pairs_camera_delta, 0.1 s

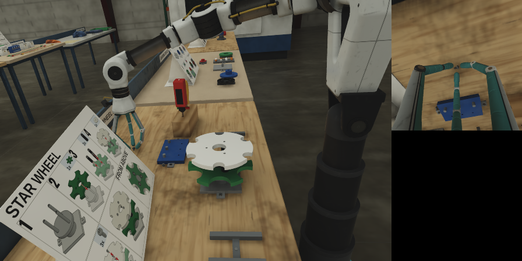R -241 58 1024, 9 89 45, 76 -35 54, 21, tips 0 -17 199, 15 9 200, -15 9 200. Base. Camera 515, -9 -89 -45

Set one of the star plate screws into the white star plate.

position x=+1 y=+7 z=+4 rotation rx=+0.1 ry=-0.1 rz=+0.1 grip=+1 thumb thumb_x=+0 thumb_y=+0 thumb_z=+0 index index_x=+0 index_y=+0 index_z=+0 middle middle_x=+0 middle_y=+0 middle_z=+0 | base forward=+0 left=+0 turn_left=+0.0
